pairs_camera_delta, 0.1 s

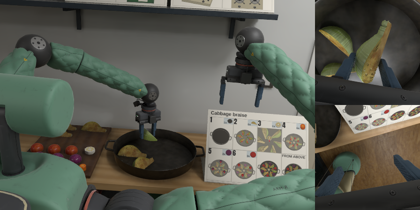R 283 -11 976, -5 93 36, 99 8 -6, 110. L -48 141 1336, -5 93 36, 86 -14 50, 52. Camera 705, 5 -93 -36

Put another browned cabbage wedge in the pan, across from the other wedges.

R: position x=+0 y=+0 z=+0 rotation rx=+0.1 ry=+0.0 rz=+0.0 | L: position x=+42 y=+6 z=-12 rotation rx=+1.3 ry=-17.6 rz=-6.8 grip=-8
